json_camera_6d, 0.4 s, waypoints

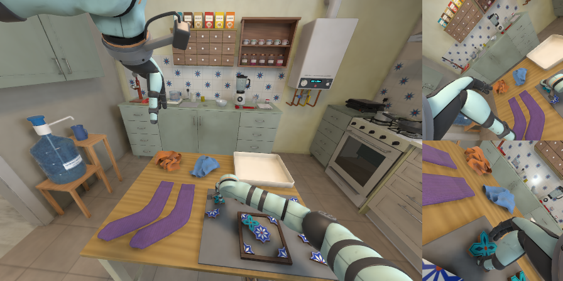R 40 283 709, -2 88 48, -14 -48 87, 45, tips 13 11 105, 18 68 105, 3 69 105. L -115 -65 308, -2 87 48, 13 48 -87, 81, tips 13 10 103, 18 -89 104, 3 -90 105. Base. Camera 622, 2 -87 -48
{"right": {"position": [0.040, 0.283, 0.709], "rotation": [-0.990, 0.048, -0.134, -0.140, -0.481, 0.865], "gripper": 0.045, "thumb": [0.013, 0.011, 0.105], "index": [0.018, 0.068, 0.105], "middle": [0.003, 0.069, 0.105]}, "left": {"position": [-0.115, -0.065, 0.308], "rotation": [0.991, -0.046, 0.129, 0.135, 0.482, -0.866], "gripper": 0.081, "thumb": [0.013, 0.010, 0.103], "index": [0.018, -0.089, 0.104], "middle": [0.003, -0.090, 0.105]}, "base": [0.000, 0.000, 0.000]}

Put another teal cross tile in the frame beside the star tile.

{"right": {"position": [0.039, 0.291, 0.713], "rotation": [-0.990, 0.049, -0.134, -0.141, -0.481, 0.865], "gripper": 0.039, "thumb": [0.013, 0.016, 0.104], "index": [0.018, 0.064, 0.105], "middle": [0.003, 0.067, 0.105]}, "left": {"position": [-0.115, -0.065, 0.308], "rotation": [0.991, -0.046, 0.128, 0.135, 0.482, -0.866], "gripper": 0.081, "thumb": [0.013, 0.010, 0.103], "index": [0.018, -0.089, 0.104], "middle": [0.003, -0.090, 0.105]}, "base": [0.000, 0.000, 0.000]}
